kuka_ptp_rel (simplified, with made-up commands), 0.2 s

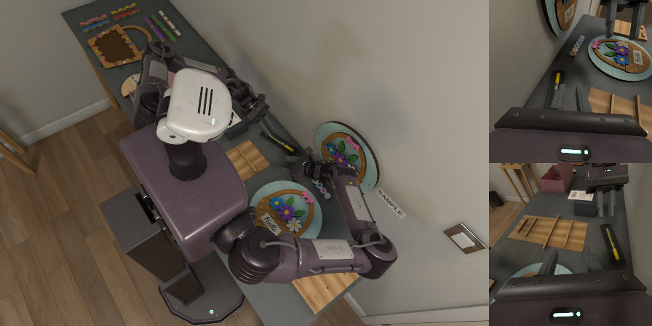R joints 75 34 -104 88 -33 30 -138, 443 37 1006, -23 77 -60, 96 29 0, 50. L joints 60 64 -94 87 -24 32 -137, 513 212 968, 23 -77 -59, -96 -28 -1, 21. Torso joints 880. Base. Camera -47 -308 2063, 30 36 -88, 81 -58 4

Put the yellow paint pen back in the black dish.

R: PTP_REL {A1 0.00, A2 -0.04, A3 -0.01, A4 -0.10, A5 -0.01, A6 0.07, A7 -0.01}
L: PTP_REL {A1 1.20, A2 6.81, A3 0.66, A4 6.95, A5 -1.73, A6 -0.09, A7 0.12}
L: GRIP(49.6)
